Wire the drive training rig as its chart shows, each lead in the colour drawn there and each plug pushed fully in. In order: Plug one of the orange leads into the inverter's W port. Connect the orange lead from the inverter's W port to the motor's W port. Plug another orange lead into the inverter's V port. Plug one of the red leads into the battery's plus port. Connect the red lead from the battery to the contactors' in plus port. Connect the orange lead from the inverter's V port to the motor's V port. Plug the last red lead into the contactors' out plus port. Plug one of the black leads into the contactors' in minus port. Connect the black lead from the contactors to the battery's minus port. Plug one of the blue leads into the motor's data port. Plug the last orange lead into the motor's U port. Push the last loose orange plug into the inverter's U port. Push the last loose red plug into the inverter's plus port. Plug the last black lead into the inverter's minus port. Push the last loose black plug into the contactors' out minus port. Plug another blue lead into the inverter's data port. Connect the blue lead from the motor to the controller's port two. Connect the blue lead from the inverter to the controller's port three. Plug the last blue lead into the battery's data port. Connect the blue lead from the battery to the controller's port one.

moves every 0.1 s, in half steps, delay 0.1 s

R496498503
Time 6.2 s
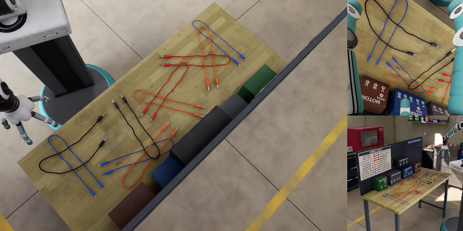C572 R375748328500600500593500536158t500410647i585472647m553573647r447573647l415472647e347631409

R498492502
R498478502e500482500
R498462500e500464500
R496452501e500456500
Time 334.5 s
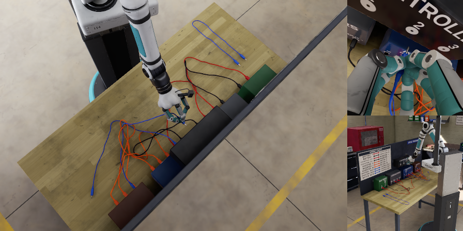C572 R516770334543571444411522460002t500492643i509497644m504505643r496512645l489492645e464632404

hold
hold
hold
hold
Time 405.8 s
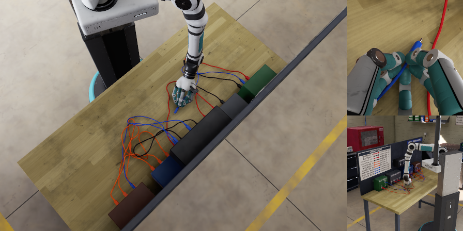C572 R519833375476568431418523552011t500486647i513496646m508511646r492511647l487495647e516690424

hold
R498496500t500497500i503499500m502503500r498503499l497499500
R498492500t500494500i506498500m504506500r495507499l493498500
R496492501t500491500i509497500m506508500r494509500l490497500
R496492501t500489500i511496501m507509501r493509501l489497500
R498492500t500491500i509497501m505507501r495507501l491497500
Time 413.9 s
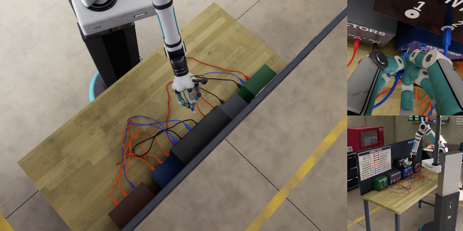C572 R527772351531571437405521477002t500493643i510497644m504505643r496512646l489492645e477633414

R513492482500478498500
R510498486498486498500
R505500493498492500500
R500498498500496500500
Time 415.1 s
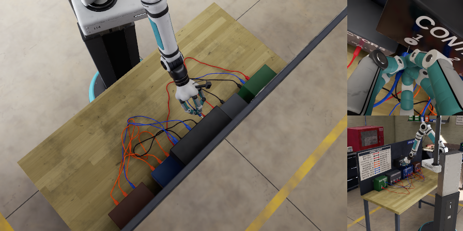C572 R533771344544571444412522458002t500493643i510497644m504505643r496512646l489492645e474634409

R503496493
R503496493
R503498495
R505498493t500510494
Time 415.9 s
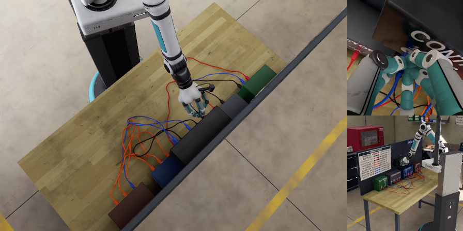C572 R536771341544571445412522458002t500493643i510497644m504505643r496512646l489492645e475636408

R514498484
R512498484
hold
hold
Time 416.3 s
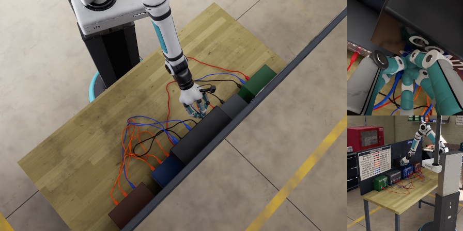C572 R537771340544571445412522458001t500493643i509497644m503505643r496512645l489492645e475636407

hold
hold
hold
hold
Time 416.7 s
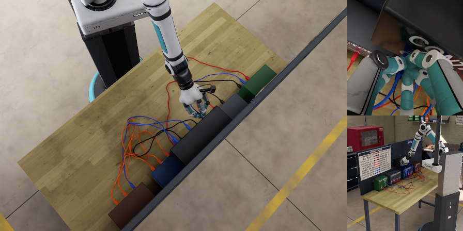C572 R537771340544571445412522458001t500493643i509497644m503505643r496512645l489492645e475636407

hold
hold
hold
hold
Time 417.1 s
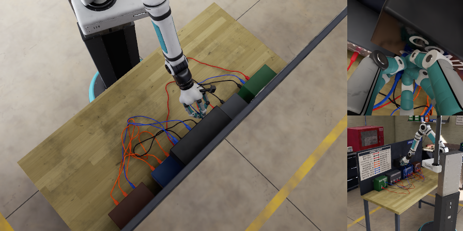C572 R537771340544571445412522458001t500493643i509497644m503505643r496512645l489492645e475636407

hold
hold
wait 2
R505498491t500510493i483505488m490486488r510481486l519510487
R501498496t500502499i496501498m498497498r503495498l505502498
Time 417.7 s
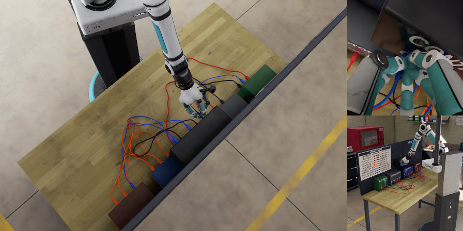C572 R537771340544571445412522458001t500493643i509497644m503505643r496512645l489492645e475636407

R498498498t500499500i501500500m500501500r500501500l499500500
R496498501
R494498503t500500499m501501500r500499499l500500499
R491496506t500500499i499500499m501501500r500499499l500500499
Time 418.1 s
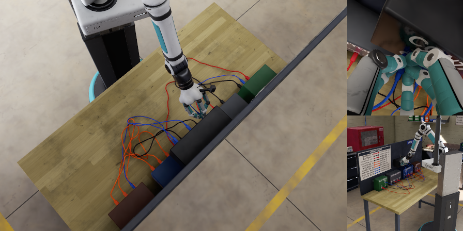C572 R537771340544571444412522458006t500491644i512496645m504507643r495515647l487491646e475636408

R489494508t500496500i502499499m503504500r498501499l497500500
R489492510t500490502i507497501m507509502r494504500l493501501
R486490514t500486502i511496501m509512503r492506500l488500500
R481484519t500486502i512496501m509512502r492507500l488500500
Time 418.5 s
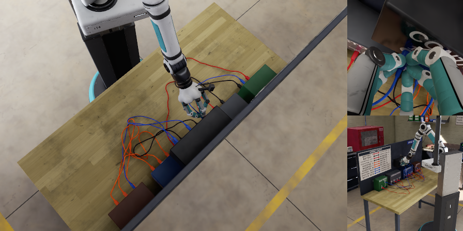C572 R535770341544570444412522458013t500486644i515495645m507510644r492516646l483491646e474635408

R475472524i508498501m506508501r494505500l493500500
R472460527t500495501i505499501m504505501
R472458527
R475462524
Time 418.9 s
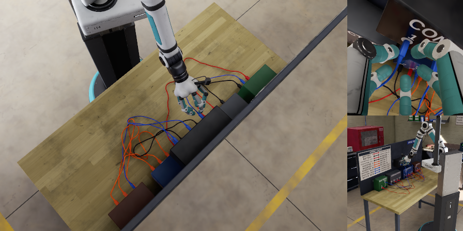C572 R531765346544570444412522458038t500472646i526492646m516522646r484523646l473491646e470629413

R484476515
hold
hold
hold
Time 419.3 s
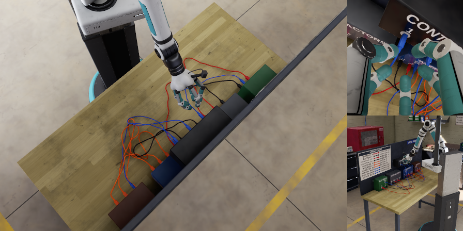C572 R527759349544570444412522458040t500472647i527492646m516523646r484523646l473491646e465625418

R491486507
R482472515
R475458522
R470448529
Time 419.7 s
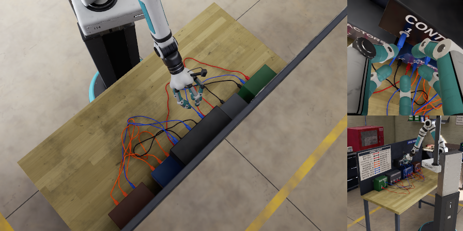C572 R526757350544570444412522458040t500472647i527492646m516523646r484523646l473491646e463623420

R467440534
R467440534
R470448527
R477460520
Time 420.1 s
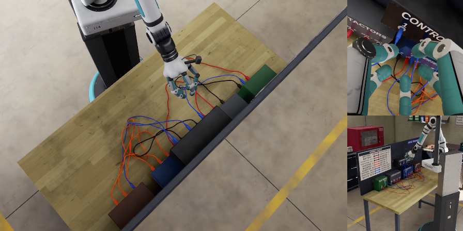C572 R520745357544570444412522458040t500472647i527492646m516523646r484523646l473491646e451616432

R487478510
hold
hold
hold
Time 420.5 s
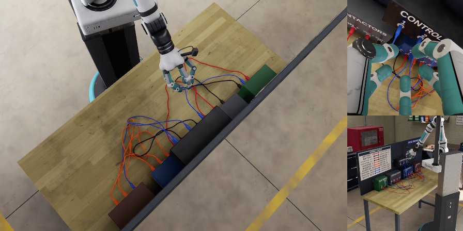C572 R517739360544570444412522458040t500472647i527492646m516523646r484523646l473491646e445614438

hold
hold
R496498499
hold
R496498501
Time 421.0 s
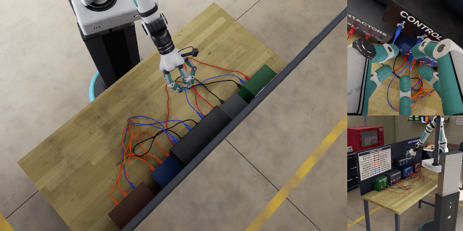C572 R517739360544570444412522458040t500472647i527492646m516523646r484523646l473491646e445614437

hold
hold
hold
hold
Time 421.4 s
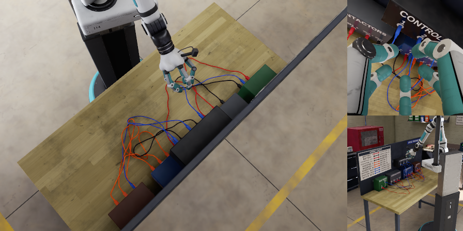C572 R517739360544570444412522458040t500472647i527492646m516523646r484523646l473491646e445614438

hold
hold
hold
hold
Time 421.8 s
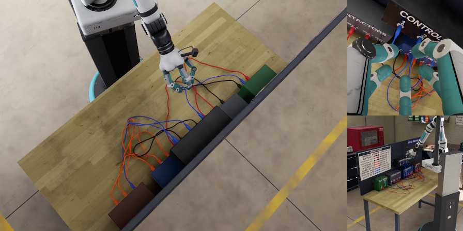C572 R517739360544570444412522458040t500472647i527492646m516523646r484523646l473491646e445614438

done
